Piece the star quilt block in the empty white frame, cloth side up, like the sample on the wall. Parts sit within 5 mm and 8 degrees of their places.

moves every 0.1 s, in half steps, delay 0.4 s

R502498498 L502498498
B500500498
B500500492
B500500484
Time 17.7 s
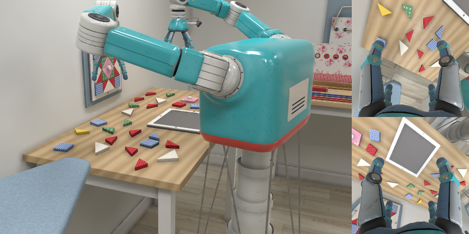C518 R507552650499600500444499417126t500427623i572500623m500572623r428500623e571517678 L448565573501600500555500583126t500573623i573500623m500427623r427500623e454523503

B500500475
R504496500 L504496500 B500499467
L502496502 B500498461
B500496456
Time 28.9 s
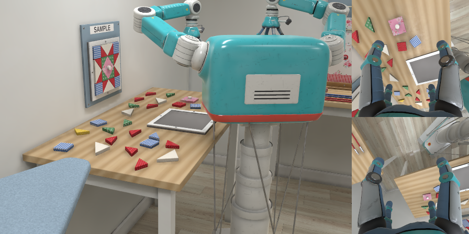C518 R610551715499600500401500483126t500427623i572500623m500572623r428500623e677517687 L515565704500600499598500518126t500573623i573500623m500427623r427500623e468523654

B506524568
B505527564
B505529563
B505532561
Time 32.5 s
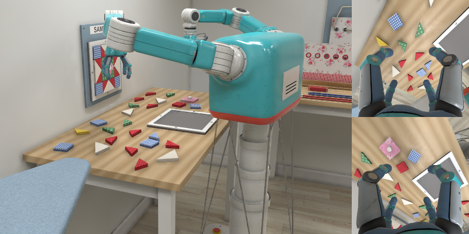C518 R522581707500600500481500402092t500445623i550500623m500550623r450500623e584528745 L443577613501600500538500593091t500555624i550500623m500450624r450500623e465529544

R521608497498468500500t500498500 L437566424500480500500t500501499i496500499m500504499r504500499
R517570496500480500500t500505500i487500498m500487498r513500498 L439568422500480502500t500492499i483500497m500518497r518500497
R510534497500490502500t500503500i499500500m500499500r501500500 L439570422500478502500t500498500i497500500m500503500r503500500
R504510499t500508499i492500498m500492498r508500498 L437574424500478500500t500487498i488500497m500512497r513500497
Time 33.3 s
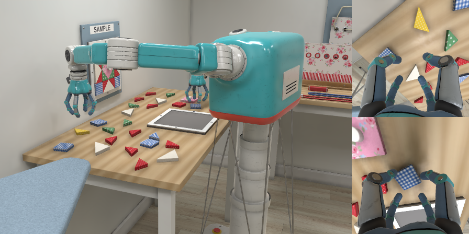C518 R530622706499600500524500403062t500459623i535500622m500535622r465500622e586551749 L413610576501600500504500600056t500538622i531500622m500469622r469500622e467543531

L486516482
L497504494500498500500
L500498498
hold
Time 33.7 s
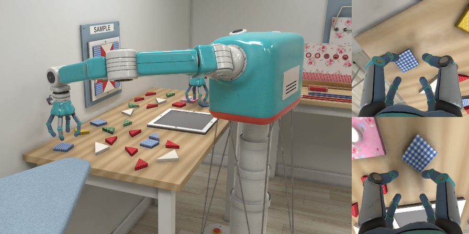C518 R530622706500600500524500403067t500460623i540500623m500540623r460500623e586551749 L405621566500600500494500600067t500540623i540500623m500460623r460500623e466550533

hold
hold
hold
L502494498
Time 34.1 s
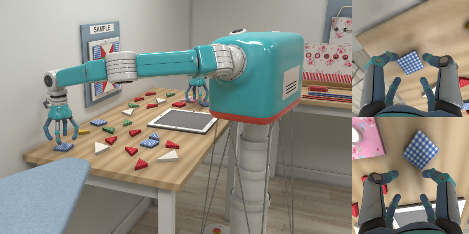C518 R530622706500600500524500403068t500460623i541500623m500541623r459500623e586551749 L404622566500600500493500600067t500541623i540500623m500460623r459500623e466551533

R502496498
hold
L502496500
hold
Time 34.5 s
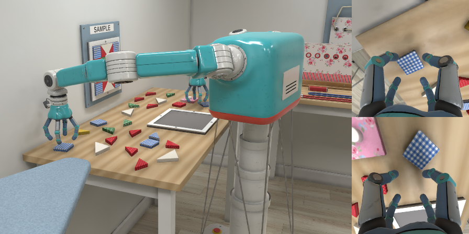C518 R530622706500600500524500403068t500460623i541500623m500541623r459500623e586551749 L404622566500600500493500600067t500541623i540500623m500460623r459500623e466551533

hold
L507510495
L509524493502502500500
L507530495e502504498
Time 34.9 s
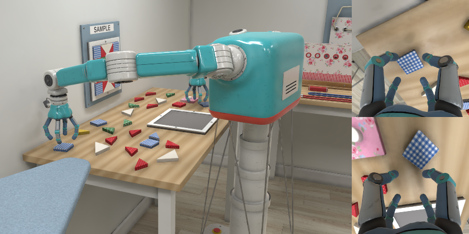C518 R531622705500600500524500403068t500460623i541500623m500541623r459500623e586551749 L404622566500600500493500600067t500541623i540500623m500460623r459500623e466551533

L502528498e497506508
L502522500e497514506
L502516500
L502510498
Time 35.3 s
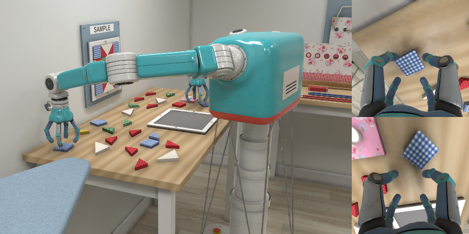C518 R531622705500600500524500403068t500460623i541500623m500541623r459500623e586551749 L405627565500600500494500600067t500541623i540500623m500460623r459500623e467552532

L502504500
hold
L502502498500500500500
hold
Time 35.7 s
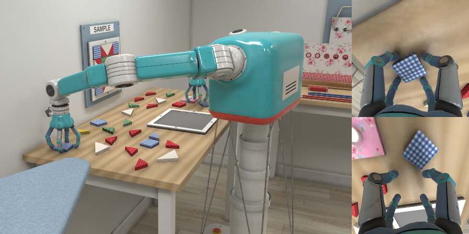C518 R531622705500600500524500403068t500460623i541500623m500541623r459500623e586551749 L405630565500600500494500600067t500541623i540500623m500460623r459500623e466554533

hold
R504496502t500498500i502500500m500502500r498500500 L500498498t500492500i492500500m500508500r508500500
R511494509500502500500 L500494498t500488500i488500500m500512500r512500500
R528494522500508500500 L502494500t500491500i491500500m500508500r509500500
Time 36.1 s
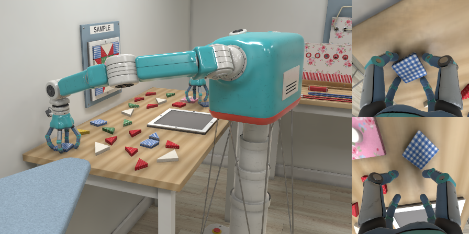C518 R531622706500600500524500403068t500460623i541500623m500541623r459500623e586551749 L405630565500600500494500600067t500541623i540500623m500460623r459500623e466554533

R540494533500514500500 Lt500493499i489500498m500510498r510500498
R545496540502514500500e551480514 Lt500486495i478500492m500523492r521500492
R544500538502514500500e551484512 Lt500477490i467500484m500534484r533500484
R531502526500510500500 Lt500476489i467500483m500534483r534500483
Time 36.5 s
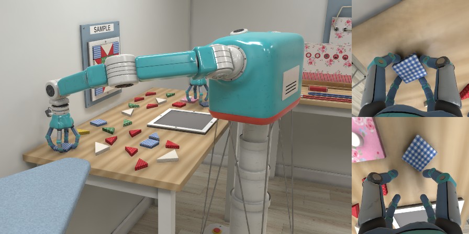C518 R535621709500600500519500402071t500458623i542500623m500542623r458500623e590551750 L405630565500600500494500600053t500532623i533500623m500466623r467500623e466554533

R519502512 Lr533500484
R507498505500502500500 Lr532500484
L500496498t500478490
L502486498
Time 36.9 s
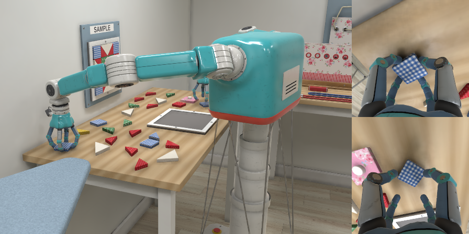C518 R543622716500600500511500401071t500458623i542500623m500542623r458500623e601548753 L405630565500600500494500600049t500531622i531500622m500468623r469500622e466553533

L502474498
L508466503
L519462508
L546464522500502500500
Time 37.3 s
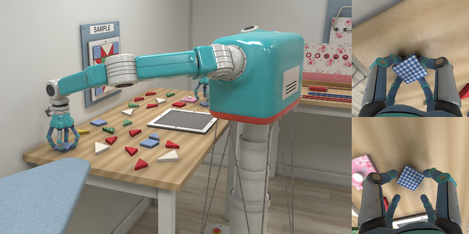C518 R543622717500600500510500401071t500458623i542500623m500542623r458500623e602548753 L405629565500600500494500600049t500531622i531500622m500468623r469500622e466553533

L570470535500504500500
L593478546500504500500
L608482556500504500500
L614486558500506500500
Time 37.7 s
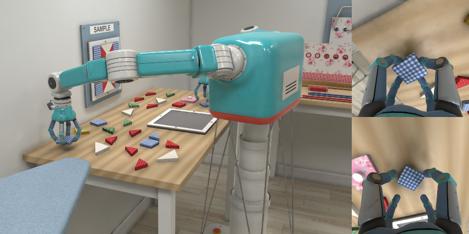C518 R543622717500600500510500401071t500458623i542500623m500542623r458500623e602548753 L412621569500600500495500600049t500531622i531500622m500468623r469500622e468548529

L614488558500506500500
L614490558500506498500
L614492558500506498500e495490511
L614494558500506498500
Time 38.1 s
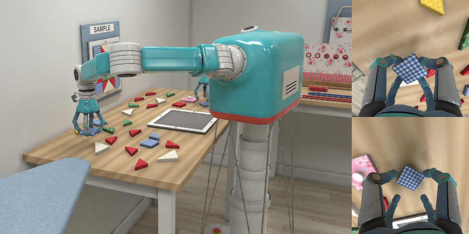C518 R543622717500600500510500401071t500458623i542500623m500542623r458500623e602548753 L436618581499600500499500600049t500531622i531500622m500468623r469500622e471543522

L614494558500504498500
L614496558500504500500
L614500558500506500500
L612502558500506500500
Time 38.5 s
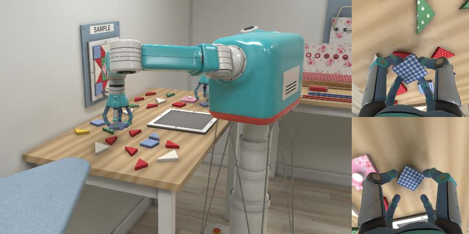C518 R543622717500600500510500401071t500458623i542500623m500542623r458500623e602548753 L461617594500600500504500600048t500531622i531500622m500468623r469500622e470541525

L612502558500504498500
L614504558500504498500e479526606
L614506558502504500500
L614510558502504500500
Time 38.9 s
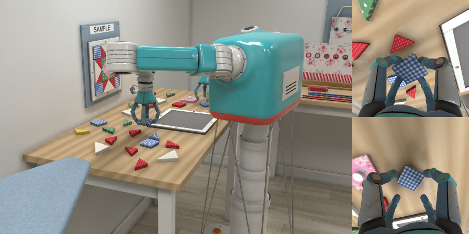C518 R543622717500600500510500401071t500458623i542500623m500542623r458500623e602548753 L486618607500600500508500600048t500531622i531500622m500468623r469500622e465545538

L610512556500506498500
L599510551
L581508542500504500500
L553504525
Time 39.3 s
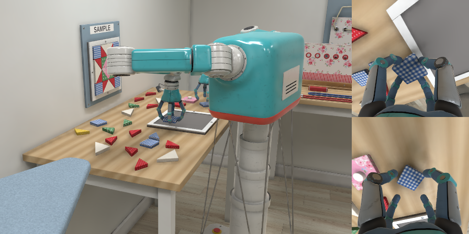C518 R543622717500600500510500401071t500458623i542500623m500542623r458500623e602548753 L507619618500600500511500599048t500531622i531500622m500468623r469500622e462553564

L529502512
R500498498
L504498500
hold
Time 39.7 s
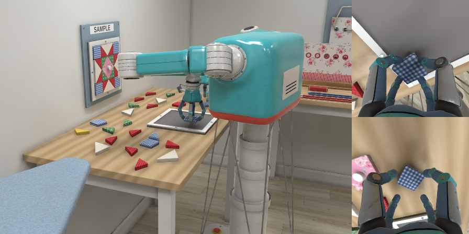C518 R543622717500600500510500401071t500458623i542500623m500542623r458500623e602548753 L526622628500600500514500599048t500531622i531500622m500468623r469500622e467559586

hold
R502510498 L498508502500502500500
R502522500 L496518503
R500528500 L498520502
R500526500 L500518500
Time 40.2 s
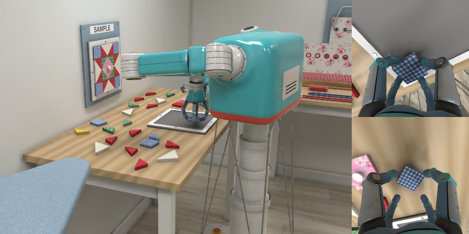C518 R543622717500600500510500401071t500458623i542500623m500542623r458500623e602548753 L526622628500600500514500599048t500531622i531500622m500468623r469500622e468560587

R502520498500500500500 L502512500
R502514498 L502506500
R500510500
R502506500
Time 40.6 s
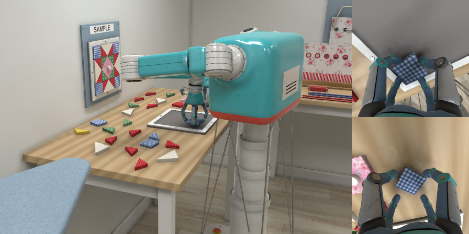C518 R543627717500600500510500401071t500458623i542500623m500542623r458500623e601551753 L526626629500600500515500599048t500531622i531500622m500468623r469500622e468563587

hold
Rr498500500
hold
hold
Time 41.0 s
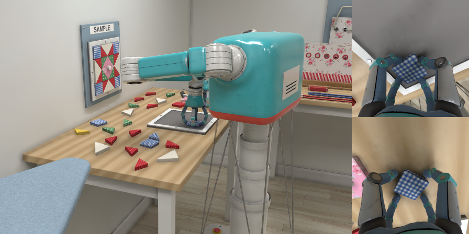C518 R543630716500600500510500401071t500458623i543500623m500542623r458500623e601553753 L526628629500600500515500599048t500531622i531500622m500468623r469500622e468563587

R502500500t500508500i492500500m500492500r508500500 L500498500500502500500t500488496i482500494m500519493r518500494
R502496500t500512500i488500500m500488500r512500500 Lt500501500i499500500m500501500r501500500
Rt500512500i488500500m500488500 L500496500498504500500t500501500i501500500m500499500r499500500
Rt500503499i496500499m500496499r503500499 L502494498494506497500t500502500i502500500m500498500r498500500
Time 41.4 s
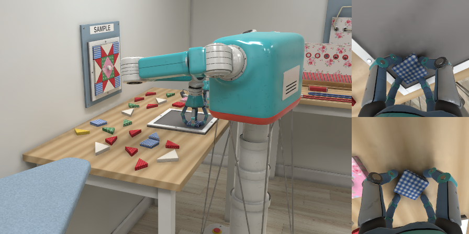C518 R543630716500600500510500401071t500458623i543500623m500542623r458500623e601553753 L526628629500600500515500599048t500531622i531500622m500468623r469500622e468563587

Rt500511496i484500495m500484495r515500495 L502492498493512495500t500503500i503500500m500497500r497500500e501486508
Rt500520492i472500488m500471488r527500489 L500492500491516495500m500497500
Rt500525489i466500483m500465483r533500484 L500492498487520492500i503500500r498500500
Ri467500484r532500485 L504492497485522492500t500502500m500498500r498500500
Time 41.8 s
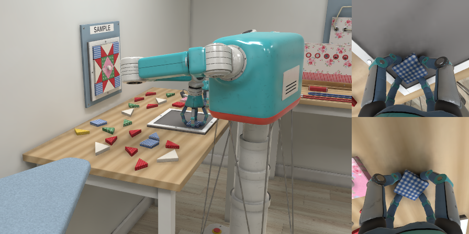C518 R543630717500600500510500401053t500468624i534500623m500534623r467500623e601552753 L526628629501600499518501598053t500533623i533500623m500466623r467500623e468563587

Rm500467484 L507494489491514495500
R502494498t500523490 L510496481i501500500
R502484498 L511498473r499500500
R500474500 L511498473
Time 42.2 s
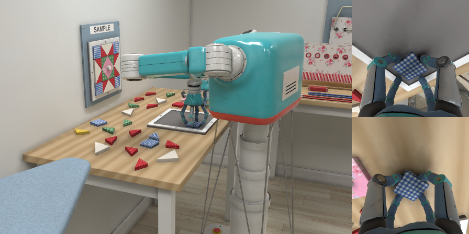C518 R543630717500600500510500401049t500470622i531500622m500532622r469500622e601553753 L526626628506599488533509594059t500536623i536500623m500463623r464500623e469560589

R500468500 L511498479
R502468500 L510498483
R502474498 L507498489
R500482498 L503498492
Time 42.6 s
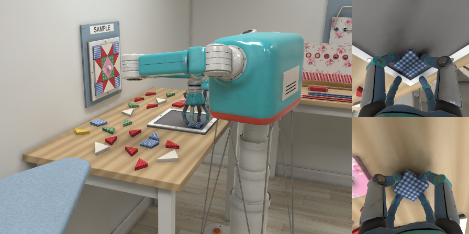C518 R543627717500600500510500401049t500470622i531500622m500532622r469500622e601551753 L528626623506599487534510593060t500537623i537500623m500463623r463500623e468561588

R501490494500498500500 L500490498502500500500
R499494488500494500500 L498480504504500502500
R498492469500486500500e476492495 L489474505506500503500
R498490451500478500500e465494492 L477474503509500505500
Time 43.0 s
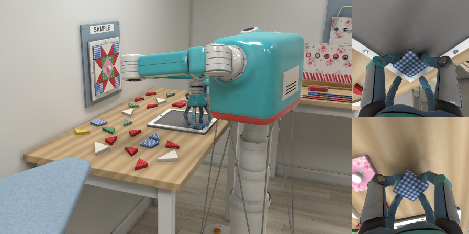C518 R543622717500600500510500401049t500470622i531500622m500532622r469500622e602548753 L529626621506599487534510593060t500537623i537500623m500463623r463500623e468561587

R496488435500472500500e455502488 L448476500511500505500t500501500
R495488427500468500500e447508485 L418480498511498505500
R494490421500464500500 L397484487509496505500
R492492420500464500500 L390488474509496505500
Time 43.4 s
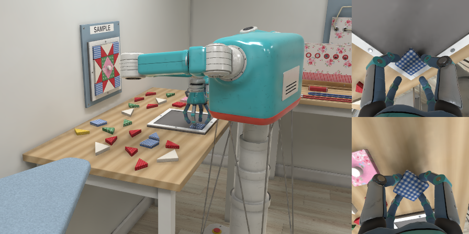C518 R542621710500600500520500402049t500470622i531500622m500532622r469500622e598547752 L527621622504600492534507594061t500537623i537500623m500463623r463500623e467557585

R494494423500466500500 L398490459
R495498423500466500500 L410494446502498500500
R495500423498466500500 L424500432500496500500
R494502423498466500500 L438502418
